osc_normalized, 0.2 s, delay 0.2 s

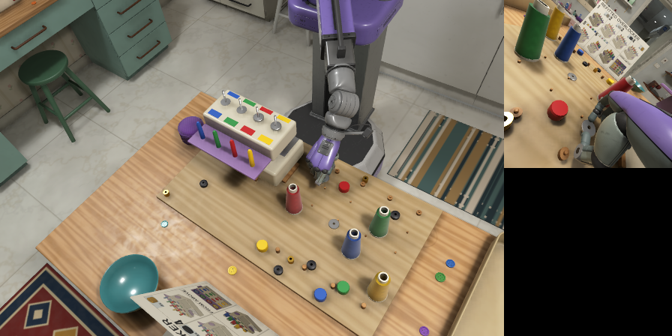R 620 312 24, 6 0 -100, 100 1 6, 5, tips 18 29 104, 18 66 105, 7 33 72, -8 29 66, -17 31 58. Base. Camera 1222 606 1037, -42 -40 -81, -57 82 -11

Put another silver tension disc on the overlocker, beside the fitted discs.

[0.000, -0.025, 0.208, -0.001, 0.000, 0.042, 1.00, 0.000, 0.000, 0.000, 0.000, 0.000, 0.000, 0.000, 0.000, 0.000, 0.000, 0.000, 0.000, 0.000, 0.000, 0.000, 0.000, 0.000, 0.000]
